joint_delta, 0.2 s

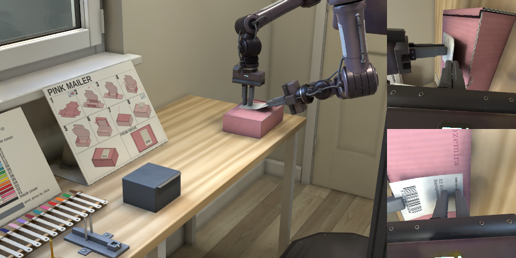R joints 66 13 -98 72 -70 -18 54, 457 -32 80, -1 0 -100, 100 4 0, 12. L joints -15 0 -64 81 65 -5 -81, 366 -33 91, 91 3 -40, -40 -1 -91, 0. Torso joints 805. Base. Camera -362 1713 713, 48 -80 -36, -85 -52 1

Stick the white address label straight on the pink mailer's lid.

R496497498491507500493499 L501500501501499498499512 B500500500
